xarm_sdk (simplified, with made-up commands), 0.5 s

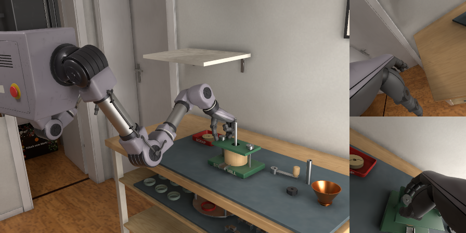R 553 -393 125, 1 0 -100, 87 -50 0, 39, tips 15 20 125, 23 74 125, 5 73 125, -11 40 65, -27 38 58. L 556 282 150, 0 0 -100, -100 0 0, 96, tips 15 12 123, 26 -105 124, 5 -106 125, -16 -106 122, -40 -102 103. Base. Camera -636 -1012 641, 77 55 -30, 57 -82 -5
right.set_servo_cartesian([553.1, -393.0, 125.2, 179.9, -0.3, 60.2])
right.set_gripper_position(345)
right.move_thumb(14.6, 19.6, 124.5)
right.move_index(22.9, 73.6, 125.5)
right.move_middle(5.0, 73.4, 125.3)
right.move_ring(-11.3, 40.2, 65.2)
right.move_little(-27.2, 38.2, 58.1)
left.set_servo_cartesian([555.6, 281.6, 150.3, 180.0, 0.0, -90.0])
left.set_gripper_position(850)
left.move_thumb(15.0, 12.0, 123.1)
left.move_index(25.9, -105.4, 124.4)
left.move_middle(5.0, -106.2, 125.3)
left.move_ring(-16.1, -106.3, 121.7)
left.move_little(-39.7, -102.0, 103.2)
base.move(0.0, 0.0, 0.0)

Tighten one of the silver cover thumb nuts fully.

right.set_servo_cartesian([552.0, -393.8, 125.8, 180.1, -0.3, 102.5])
right.set_gripper_position(347)
right.move_thumb(14.6, 19.8, 124.5)
right.move_index(23.4, 73.5, 125.5)
right.move_ring(-11.5, 40.5, 65.8)
right.move_little(-27.4, 37.9, 58.8)
left.set_servo_cartesian([555.5, 281.4, 150.2, 180.0, 0.0, -90.0])
base.move(0.0, -0.2, 0.0)
